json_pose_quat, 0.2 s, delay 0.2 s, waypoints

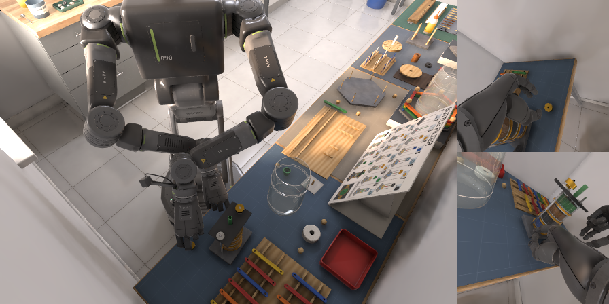R 432 97 10, 20 5 -98, 96 21 20, 0, tips 32 78 95, 29 110 121, 6 40 64, -10 37 59, -22 37 54. L 549 -15 99, 0 0 -100, -100 2 0, 34, tips 15 -22 125, 24 -71 125, 6 -71 126, -10 -41 61, -22 -40 57. Base. Camera 865 92 893, -61 4 -79, 9 100 -2
{"right": {"position": [0.432, 0.097, 0.010], "rotation": [0.060, 0.624, 0.774, 0.081], "gripper": 0.000, "thumb": [0.032, 0.078, 0.095], "index": [0.029, 0.110, 0.121], "middle": [0.006, 0.040, 0.064], "ring": [-0.010, 0.037, 0.059], "little": [-0.022, 0.037, 0.054]}, "left": {"position": [0.549, -0.015, 0.099], "rotation": [0.002, -0.701, 0.713, -0.001], "gripper": 0.034, "thumb": [0.015, -0.022, 0.125], "index": [0.024, -0.071, 0.125], "middle": [0.006, -0.071, 0.126], "ring": [-0.010, -0.041, 0.061], "little": [-0.022, -0.040, 0.057]}, "base": [0.000, 0.000, 0.000]}

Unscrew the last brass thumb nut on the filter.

{"right": {"position": [0.429, 0.095, 0.004], "rotation": [0.053, 0.625, 0.775, 0.070], "thumb": [0.032, 0.078, 0.094], "index": [0.029, 0.099, 0.124], "middle": [0.005, 0.040, 0.065], "ring": [-0.010, 0.038, 0.059], "little": [-0.022, 0.038, 0.055]}, "left": {"position": [0.541, 0.016, 0.177], "rotation": [0.002, -0.671, 0.741, -0.001], "ring": [-0.010, -0.040, 0.065], "little": [-0.021, -0.038, 0.058]}, "base": [0.001, 0.000, 0.001]}
